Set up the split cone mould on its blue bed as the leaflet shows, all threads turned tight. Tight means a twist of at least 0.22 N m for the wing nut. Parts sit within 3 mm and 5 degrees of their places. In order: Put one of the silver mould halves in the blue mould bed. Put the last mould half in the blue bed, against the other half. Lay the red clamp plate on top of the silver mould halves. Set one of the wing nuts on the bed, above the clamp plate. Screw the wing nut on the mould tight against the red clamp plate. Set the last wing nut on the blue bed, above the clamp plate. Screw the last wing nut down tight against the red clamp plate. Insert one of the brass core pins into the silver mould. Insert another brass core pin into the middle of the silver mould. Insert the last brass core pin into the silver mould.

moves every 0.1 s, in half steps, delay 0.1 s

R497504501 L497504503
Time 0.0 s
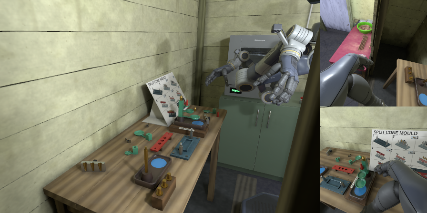C520 R579569536473575440408499540096t515488623i521606624m504606625r487607622l472604602e664593552 L583544410436577509495484599096t515512623i521394624m504394625r487393622l472396602e597554487

Lm500502500
Li498500500m500519499r500511501l500502501
Li496500500m500544486r500542494l502524507
Li495500500m502554462r502563467l506554496
Lm502539457r503549448l507560468
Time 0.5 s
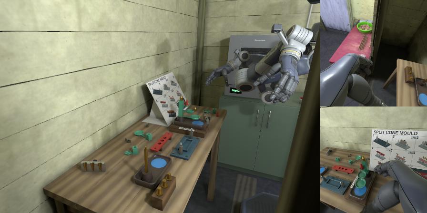C520 R579569536473575440408499540096t515488623i521606624m504606625r487607622l472604602e664593552 L583544410436577509495484599085t515512623i518394624m504430617r487425619l473413608e597554487

Li498500500m502516470l505536455
Ll501510466
Lm500501494l500499485
Lt500499500i500501500m500500496r500499495
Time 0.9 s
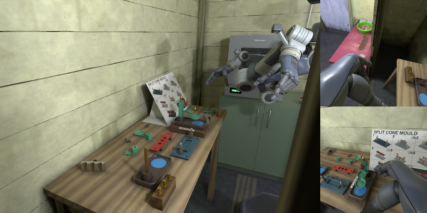C520 R579569536473575440408499540096t515488623i521606624m504606625r487607622l472604602e664593552 L583544410436577509495484599072t515512623i515395624m506457578r490461571l479462564e597554487

L491504505500502500500t500491502i500509502m500500497l500499497
L483504510497506501500t500486501i500512501e498482510
L468504521495514502500t500486501i500515501e512480529
L450506533494522504500t500489500i500512500e520490530
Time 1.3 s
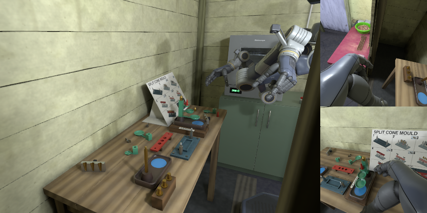C520 R579569536473575440408499540096t515488623i521606624m504606625r487607622l472604602e664593552 L581544411436576510498486599055t515501625i515406625m506457575r490460566l478461560e598554489

L435508543493526506500t500489500i500512500
L427508548493528506500t500488500i500511500
R497502501 L421508552493528506500t500490500i500505500
L416508552495528507500t500498500i500504500
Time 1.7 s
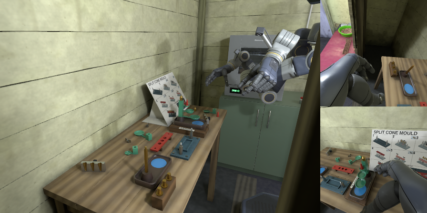C520 R579569536473575440408499540096t515488623i521606624m504606625r487607622l472604602e664593552 L567545420436575519519491598033t515487625i515421626m506457575r490460566l478461559e606557495

L416506552494530509500t500498500
L418506553494530509500t500497499i500505499
L426508550494528509500t501483497i501518497m500500497r500500498l501500498
L436508541497526507500t500495499i500505499m500500499r500500499l501500500e500500500
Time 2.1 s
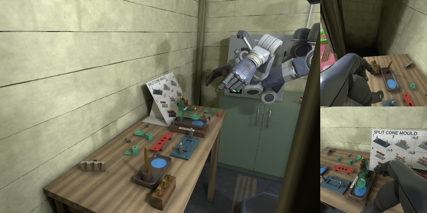C520 R579568536473575440408499540096t515488623i521606624m504606625r487607622l472604602e664593552 L550546432438572530540496591026t515482624i516426625m506457574r490460566l478461559e611561496

L451508530498522506500t499504501i499494501m500500501r500500501
L469506518498514506500r500500501l500500501
L484506508498508504500t500505501
hold
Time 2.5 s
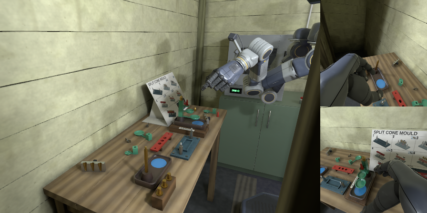C520 R579569536473575440408499540096t515488623i521606624m504606625r487607622l472604602e664593552 L541547438440570538553500585026t515482625i515425625m506457574r490460566l479461559e611562495

hold
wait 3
L495504502
L495506502
hold
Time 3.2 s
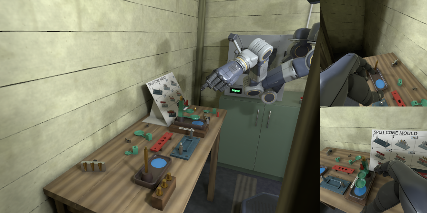C520 R579569536473575440408499540096t515488623i521606624m504606625r487607622l472604602e664593552 L541547438440570538553500585027t515482625i515424625m506457574r490460566l479461559e611562495

hold
hold
Le495512487
L497502501e492538460
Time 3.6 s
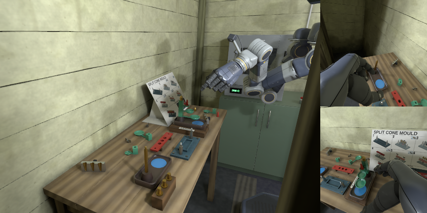C520 R579568536473575440408499540096t515488623i521606624m504606625r487607622l472604602e664593552 L540547438440570538553500585027t515482625i515424625m506457574r490460566l479461559e611562495

Le491556438
Le492556430
Le492550430
Le492542430
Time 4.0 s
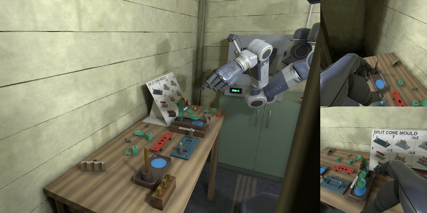C520 R579568536473575440408499540096t515488623i521606624m504606625r487607622l472604602e664593552 L540547438440570538553500585027t515482625i515424625m506457574r490460566l479461559e610573484

L497502503e495536429
Le496530429
Le496526431
Le497522432
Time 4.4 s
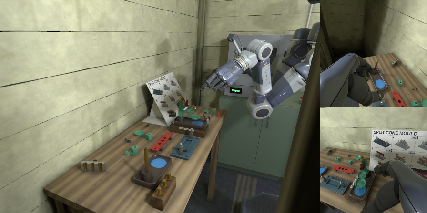C520 R579568536473575440408499540096t515488623i521606624m504606625r487607622l472604602e664593552 L540547438440570538553500585027t515482625i515424625m506457574r490460566l479461559e609581468

Le499516435
Le499512435
Le500510446
hold
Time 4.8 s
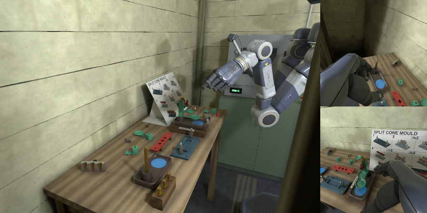C520 R579569536473575440408499540096t515488623i521606624m504606625r487607622l472604602e664593552 L540547438440570538553500585027t515482625i515424625m506457574r490460566l479461559e609585454

hold
hold
R497508503 L497506501
R497518503e505518498 L497518501e498514495
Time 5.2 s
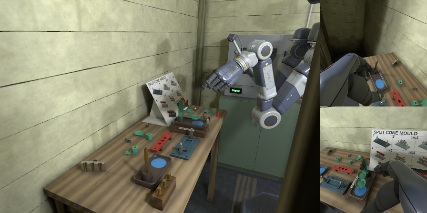C520 R579569536473575440408499540096t515488623i521606624m504606625r487607622l472604602e664593552 L540547438440570538553500585027t515482625i515424625m506457574r490460566l479461559e609586451

R497532501e503534499 L497532501e497530497
R497544501e505544498 L497544501e499540497
R497552503e512546496 L497552503e508546497
R498554504e513546495 L497552503e508546497
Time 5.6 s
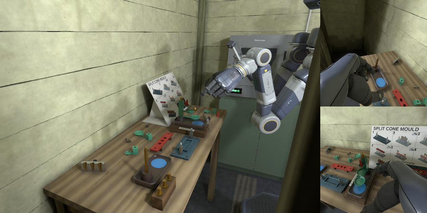C520 R579576536473575440408499540096t515488623i521606624m504606625r487607622l472604602e664599552 L540555438440570538553500585027t515482625i515424625m506457574r490460566l479461559e610592451

R499546502e508544497 L499544502e501542498
R499544502e508544497 L499544502e501542498
R497546501e507544499 L497546503e501542498
R497544501e505544498 L497544503e498540499
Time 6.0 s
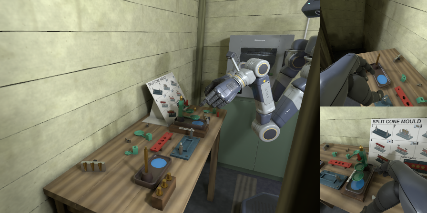C520 R579586536473575440408499540096t515488623i521606624m504606625r487607622l472604602e665608551 L540565438440570538553500585027t515482625i515424625m506457574r490460566l479461559e611601451

R497544503e503544497 L497544501e498540499
R497542503e503544497 L497542501e497540497
R497544501e504542500 L499542502e497540497
R499542502e504542500 L499542502e496540498
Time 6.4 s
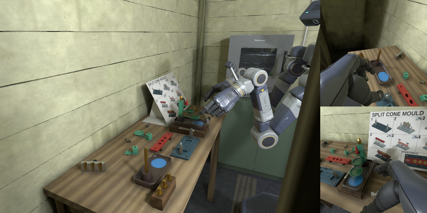C520 R579595536473575440408499540096t515488623i521606624m504606625r487607622l472604602e665617551 L540574438440570538553500585027t515482625i515424625m506457574r490460566l479461559e611611451

R499536502e498542499 L497536501e492536499
R497524501e493532501 L497524503e486524498
R497512503
hold
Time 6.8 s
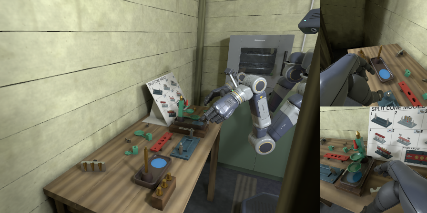C520 R579601536473575440408499540096t515488623i521606624m504606625r487607622l472604602e664625552 L540580438440570538553500585027t515482625i515424625m506457574r490460566l479461559e610618451

hold
hold
hold
R498504514t500505501i500495501m500494500r500494500l500496502 L499506508499504497500t500505500i500496500
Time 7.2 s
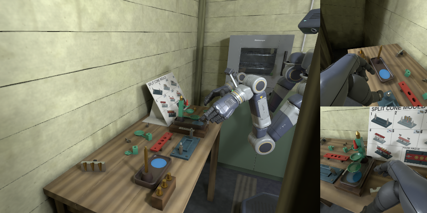C520 R579601536473575440408499540096t515488623i521606624m504606625r487607622l472604602e664625552 L540580438440570538553500585027t515482625i515424625m506457574r490460566l479461559e609618451

R502504531498502499500t500512501i500488501m500488500r500488500l500491505 L501510518497512497500t500512500i500488500
R506504554497502501500t500512501i500486501m500488500r500488500l500493504 L504514532497520497500
R508506575497502501500t500512500i500489500m500488500r500488500l501494503 L507516542495528496500
R511506591497504501500t500512500i500489500m500488500r500488500l501490503 L506516548496534494500
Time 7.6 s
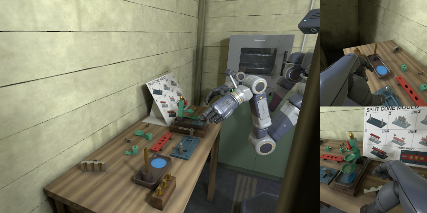C520 R580601544472574439409499541078t515500624i521592626m504594625r488594622l472596606e664625553 L542582443446572543562500578043t515493625i515413626m506457574r490460566l479461559e610619451

R509506599497504501500t500512500i500489500m500488500r500488500l500489502 L507518551494536493500
R511506600496504500500t500512500i500489500m500488500r500489500l500489501 L509520551494536493500t500501500
R511506600t500510500i500496500m500498500r500495500 L509520553493536495500
R510504593497502501500t500500499i500498500m500498500r500498500 L508518555493536495500
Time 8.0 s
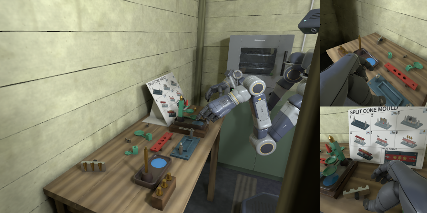C520 R583601565469572438410499544048t515515624i521578626m504579625r488579622l473582609e664624558 L544585454462576552581500559045t515495625i515412625m506457574r490460566l479461559e611619451

R509504584497504501500t500503499i500496499m500497499r500498500l500497500 L509518558493536495500
R507504563497504501500t501518497i500487498m500492499 L510518560493536495500
R503504540t500505500i500497500m500499500 L511518563493536497500
R499504519t500495501i500504501m500501501 L510518565493536497500
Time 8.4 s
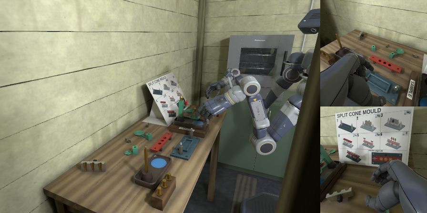C520 R585601581468571437411499545031t516526623i521570624m504574625r488577622l473579609e662622564 L548588467479580556594500535046t515495625i515412625m506457574r490460566l479461559e612620452

R498504506 L510518567493536497500
L511518569492538499500
L513518570492536499500
L514518571492536499500
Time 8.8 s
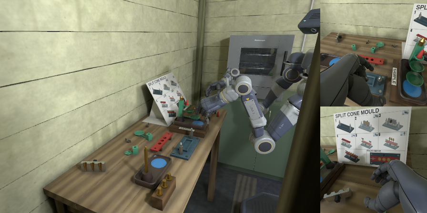C520 R585602582468571437411499545044t515518624i521576626m504577626r488577622l473579609e662622565 L551592481496584554600500508046t515495625i515412625m506457574r490460566l479461559e612620454

L514518573491536501500
L513518574493536501500
L513518574493536501500
L513518574493536501500
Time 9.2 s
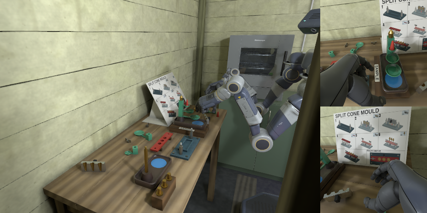C520 R585602582467571437411499546044t515517624i521576626m504577626r488577622l473579609e662622565 L556595497510587548598500480046t515495625i515412625m506457574r490460566l479461559e612619457

L515518575492536503500
L515518575492536503500
L515518575492536503500
L516518573494534504500
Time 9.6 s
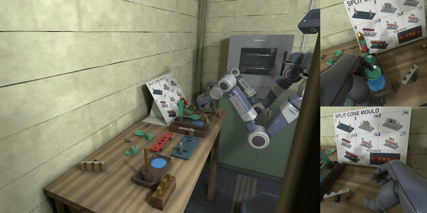C520 R585602582467571437411499546044t515517624i521576626m504577626r488577622l473579609e662622565 L560599513520590538589500454046t515495625i515412625m506457574r490460566l479461559e610617460

L516520573494534504500
L514520571494536504500
L513522568493536506500
L513524568495536507500
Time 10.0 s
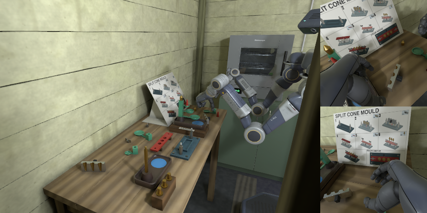C520 R585602582467571437411499546044t515517624i521576626m504577626r488577622l473579609e662622565 L564603528526593527573499432046t515495625i515412625m506457574r490460566l479461559e608614465

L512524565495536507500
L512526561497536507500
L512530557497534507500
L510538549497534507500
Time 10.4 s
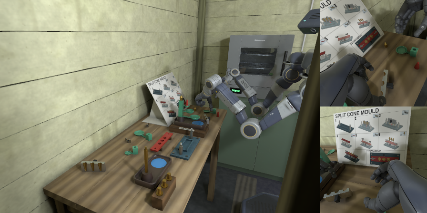C520 R585602582467571437411499546044t515517624i521576626m504577626r488577622l473579609e662622565 L567608542526595516552500415046t515495625i515412625m506457574r490460566l479461559e606610470

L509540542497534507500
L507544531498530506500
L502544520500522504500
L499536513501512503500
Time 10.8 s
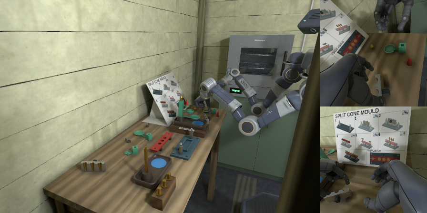C520 R585602582467571437411499546044t515517624i521576626m504577626r488577622l473579609e662622565 L569616550524597507531499405046t515495625i515412625m506457574r490460566l479461559e605608473

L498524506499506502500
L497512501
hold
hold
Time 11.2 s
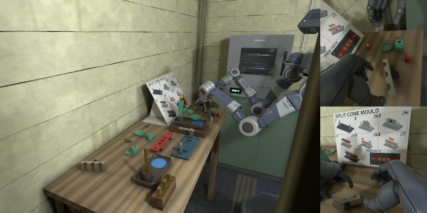C520 R585602582467571437411499546044t515517624i521576626m504577626r488577622l473579609e662622565 L570620551523597506526500404046t515495625i515412625m506457574r490460566l479461559e605608473

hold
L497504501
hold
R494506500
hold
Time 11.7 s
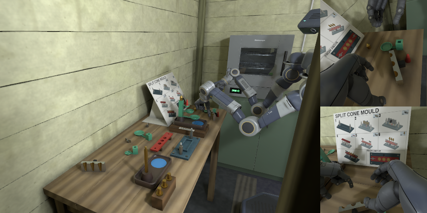C520 R585602582467571437411499546044t515517624i521576626m504577626r488577622l473579609e662622565 L570620551523597506527500404046t515495625i515412625m506457574r490460566l479461559e605609473

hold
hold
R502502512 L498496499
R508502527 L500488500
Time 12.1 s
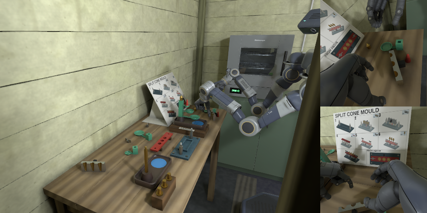C520 R585602582468571437411499545044t515517624i521576626m504577626r488577622l473579609e662622565 L570620551524597506527500404046t515495625i515412625m506457574r490460566l479461559e605609473

R517502552 L506478507
R525504571 L516474513
R528504579 L532482528501502498500
R527504576 L544494542501504498500
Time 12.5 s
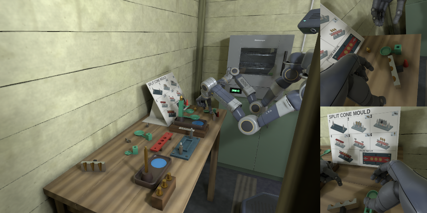C520 R590602595467571437411499546044t515517624i521576626m504577626r488577622l473579609e662620569 L573615553524597506527500404046t515495625i515412625m506457574r490460566l479461559e605607474

R520504558 L548508552501504498500
R512504535 L544518557501502498500
R504502517 L533524550501502498500
L522526537
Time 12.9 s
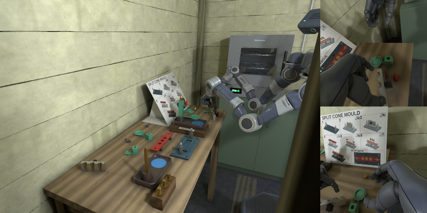C520 R594602606467571437411499545044t515517624i521576626m504577626r488577622l473579609e662617575 L583616564525597506524500403046t515495625i515412625m506457574r490460566l479461559e608607479

L511522522
L504516510
L498510504
hold
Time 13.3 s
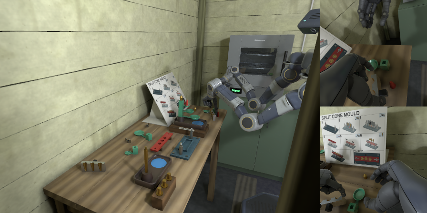C520 R594602606467571437411499545044t515517624i521576626m504577626r488577622l473579609e661616576 L586620568525597506524500403046t515495625i515412625m506457574r490460566l479461559e610607481

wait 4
L496504498
hold
L496502498
hold
hold
L496510500
L496516500501502498500
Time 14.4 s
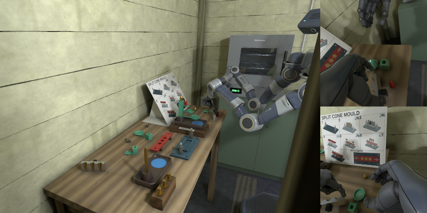C520 R594602606467571437411499546044t515517624i521576626m504577626r488577622l473579609e661616576 L586620568525597506524500403046t515495625i515412625m506457574r490460566l479461559e610607481

L498526499
L497528501t500498500i500502500
L497524501i500503500m500500499
L496516500t500490500i501511500m500500497r500500498l500500498
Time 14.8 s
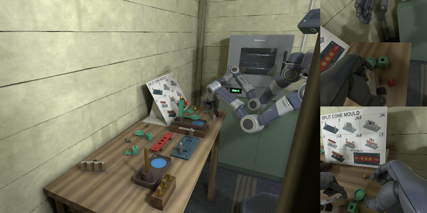C520 R594602606467571437411499546044t515517624i521576626m504577626r488577622l473579609e661616576 L586624568526596506523500403045t515495625i515412625m506457574r490460566l479461559e611609480

Lt500499500i500502500m500499500r499500500l500500501
Lt500490499i500509499m500500499r500500499l500500499
Lt500499500i500504500m500500501r500500501l500500501
Lt500490499i501512499m500500499r500500499l500500499
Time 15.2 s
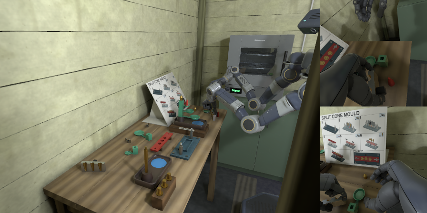C520 R594602606467571437411499546044t515517624i521576626m504577626r488577622l473579609e661616576 L586626568526596506523500403038t515490625i515419625m506456573r490460565l479461559e611609480

L498504499t501482498i502520497m500500497r500500497l501500497
Lt501478497i502523496
Lt501476496i502525495m500500497r500500497
Lt501476496m500500497r500500497l501499498
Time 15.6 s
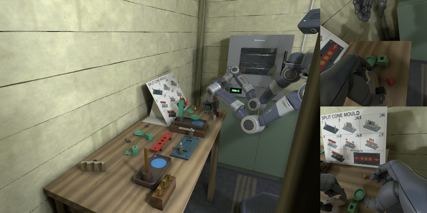C520 R594602606467571437411499546044t515517624i521576626m504577626r488577622l473579609e661616576 L586626568526596506523500403035t516489624i515421625m506456571r490460563l479461556e611609480

Lm500500497l501499498
Lm500500497r500500497l500500498
Lm500500497l500500498
L496502500
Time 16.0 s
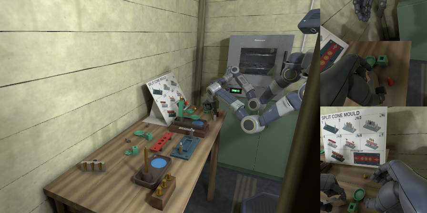C520 R594602606467571437411499546044t515517624i521576626m504577626r488577622l473579609e661616576 L586626568526596506523500403035t516488624i514421625m506456567r490460560l479460554e611609480

L496494500m500499497r500499498l500499498
L496480500
L497460497502496501500
L497444490502490501500t500476496r499499499l500499499
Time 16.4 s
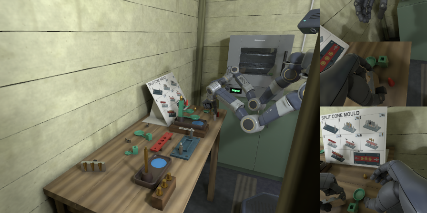C520 R594602606467571437411499546044t515517624i521576626m504577626r488577622l473579609e661616576 L586624568526596506523500403035t516488624i514421625m506455563r490460557l479459552e611609480

L494440483503480499500
L492446473503472499500
L489458463503468497500r500498499
L487466458503466497500
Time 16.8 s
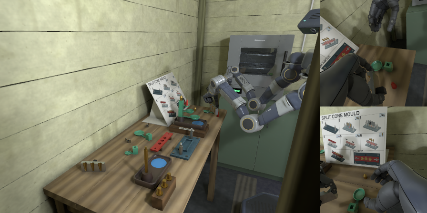C520 R594602606467571437411499546044t515517624i521576626m504577626r488577622l473579609e661616576 L585612565524596512536502407035t515488624i514421625m506455563r490459556l478458551e610608480

L487474453503464499500
L484478448504462502500
L482482443504462500500
L480482442503464499500
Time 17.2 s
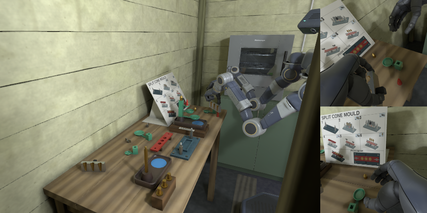C520 R594602606467571437411499546044t515517624i521576626m504577626r488577622l473579609e661616576 L583605555520596521560505420035t515488624i514421625m506455563r490457556l478458551e613613475

L477486441502464501500
L476488438502464501500
L476492436502464501500
L473494435502464501500
